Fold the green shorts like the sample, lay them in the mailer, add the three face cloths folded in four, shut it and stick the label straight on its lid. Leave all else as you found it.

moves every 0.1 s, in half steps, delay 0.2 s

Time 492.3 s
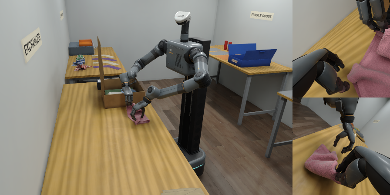C524 R468692643504599483525483405000t516533623i524549624m506548625r487548621e485644758 L485699606500600500597500525040t517482624i526425625m506424625r485425621e588617579

R500500500
hold
L500500500500494500500t500495500i500504500m500504500r500504500
L500502502500482500500m500505500r500505500
L501504506500470500500t500495500i500504500m500505500r500505500
L503504506498466500500t500499500i500501500m500501500r500504500
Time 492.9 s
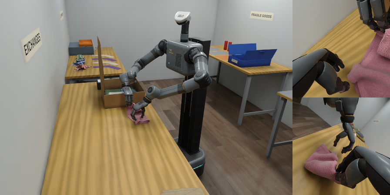C524 R468692643504599483525483405000t516533623i524549624m506548625r487548621e485644758 L485699606500600500596500529036t517479624i526427625m506427625r485427621e587618579

L503506506498468500500t500491498i500505499m500502499
L501506506500468500500t500498500i500503500m500502500
L501506506500466500500t500494499i500503500
L501504506500466500500t500503501i500499501m500500501
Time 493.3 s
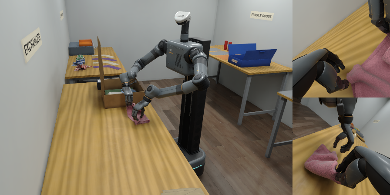C524 R468692643504599483525483405000t516533623i524549624m506548625r487548621e485644758 L486700607500600500586500551025t517473623i525432624m506430624r486432621e585624581

L503506506500468500500i500499500m500501500e479518512
L503506506498468500500
L501504506498468500500t500501500
L501506508500466500500
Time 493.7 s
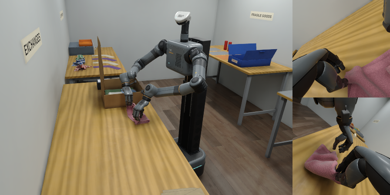C524 R468692643504599483525483405000t516533623i524549624m506548625r487548621e485644758 L486701608500600500570500572026t517474624i525432625m506431625r486432621e581628584

L501504506500472500500
L500502504500486500500
hold
hold
